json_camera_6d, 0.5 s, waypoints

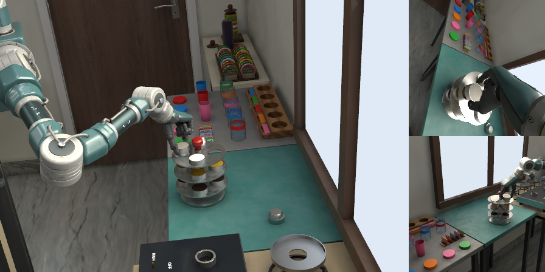R -70 28 1630, 27 89 37, 41 -45 79, 28, tips 15 17 125, 15 75 125, 7 45 63, -10 42 56, -22 42 51. Base. Camera 1745, -9 -89 -46
{"arm": {"position": [-0.070, 0.028, 1.630], "rotation": [-0.873, 0.061, 0.484, 0.409, -0.450, 0.794], "gripper": 0.028, "thumb": [0.015, 0.017, 0.125], "index": [0.015, 0.075, 0.125], "middle": [0.007, 0.045, 0.063], "ring": [-0.010, 0.042, 0.056], "little": [-0.022, 0.042, 0.051]}, "base": [0.000, 0.000, 0.000]}

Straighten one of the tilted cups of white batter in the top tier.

{"arm": {"position": [-0.069, 0.032, 1.634], "rotation": [-0.872, 0.063, 0.485, 0.409, -0.450, 0.794], "gripper": 0.013, "thumb": [0.015, 0.029, 0.123], "index": [0.016, 0.063, 0.123], "middle": [0.007, 0.045, 0.063], "ring": [-0.010, 0.042, 0.056], "little": [-0.022, 0.042, 0.051]}, "base": [0.000, 0.000, 0.000]}
